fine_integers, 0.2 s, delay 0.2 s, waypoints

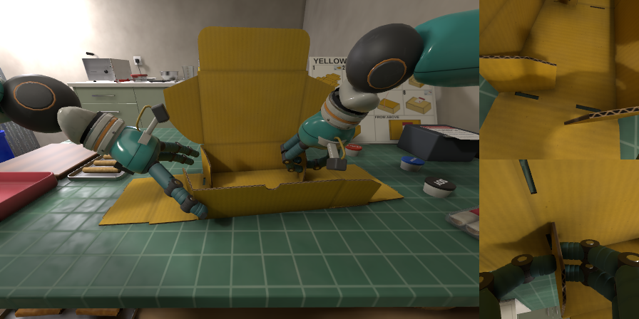R 552 -134 27, 48 14 -86, -3 99 15, 0, tips 0 -10 127, 12 5 131, -12 5 129. L 490 77 33, 23 -74 -63, -96 -29 -1, 126, tips 0 95 132, 12 -94 134, -12 -93 134. Base. Head 0 26. Camera 193 0 218, 90 0 -43, 0 -100 0
55212,-13356,2736,97,26297,2033,0,0,-1015,12699,1151,494,13077,-1152,520,12924,49010,7690,3336,19659,-14587,9479,12610,0,9519,13164,1151,-9373,13384,-1151,-9342,13402,0,0,0,0,4492

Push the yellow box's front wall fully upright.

54883,-13455,1208,110,26446,1992,0,0,688,11696,1151,-1050,12057,-1152,-990,12095,49541,6589,3136,18208,-15705,8684,12610,0,9457,13244,1151,-8247,14187,-1152,-8210,14230,1,14,5,20,4478
